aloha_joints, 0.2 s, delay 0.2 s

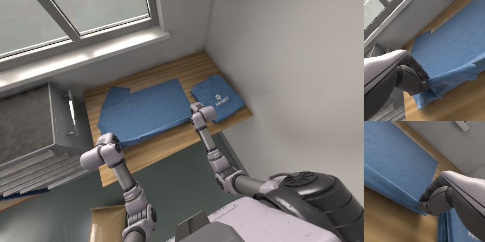R joints 2 -5 100 -6 -65 2, 491 -249 63, 0 0 -100, 100 -4 0, 0, tips 14 37 125, 21 49 125, 5 50 126, -11 47 122, -28 49 110. L joints 5 -3 111 -2 -79 -3, 494 252 135, -1 0 -100, -100 3 1, 0, tips 13 -38 124, 21 -51 126, 5 -51 125, -11 -47 122, -28 -48 109. Torso joints 523. Base. Camera 211 -24 830, 33 -16 -93, -43 -90 0
[0.086, -0.057, 1.934, -0.027, -1.381, -0.050, 0.00, 0.013, -0.038, 0.124, 0.021, -0.051, 0.126, 0.005, -0.051, 0.125, -0.011, -0.047, 0.122, -0.028, -0.048, 0.109, 0.027, -0.082, 1.750, -0.102, -1.135, 0.029, 0.00, 0.014, 0.037, 0.125, 0.021, 0.049, 0.125, 0.005, 0.050, 0.126, -0.011, 0.047, 0.122, -0.028, 0.049, 0.110, 0.523, 0.000, 0.000, 0.000]

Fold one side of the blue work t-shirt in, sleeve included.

[0.114, -0.055, 1.904, -0.027, -1.377, -0.047, 0.00, 0.020, -0.075, 0.104, 0.019, -0.030, 0.115, 0.005, -0.041, 0.119, -0.010, -0.047, 0.122, -0.028, -0.049, 0.109, 0.039, -0.081, 1.739, -0.102, -1.135, 0.030, 0.00, 0.021, 0.077, 0.104, 0.018, 0.027, 0.114, 0.005, 0.038, 0.120, -0.010, 0.047, 0.122, -0.029, 0.049, 0.110, 0.523, 0.000, 0.000, 0.000]
